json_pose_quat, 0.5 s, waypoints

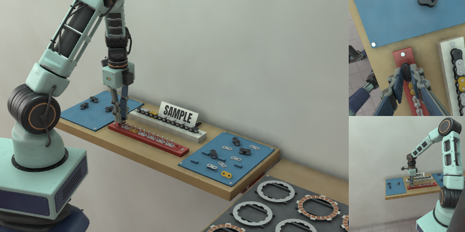R 474 -64 936, 0 0 -100, 93 -38 0, 17. Base. Camera -1154 -693 1846, 85 23 -47, 26 -97 0
{"arm": {"position": [0.474, -0.064, 0.936], "rotation": [0.001, 0.831, 0.557, 0.001], "gripper": 0.017}, "base": [0.000, 0.000, 0.000]}

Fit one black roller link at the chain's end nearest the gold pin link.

{"arm": {"position": [0.474, -0.064, 0.924], "rotation": [0.002, 0.831, 0.557, 0.002], "gripper": 0.011}}
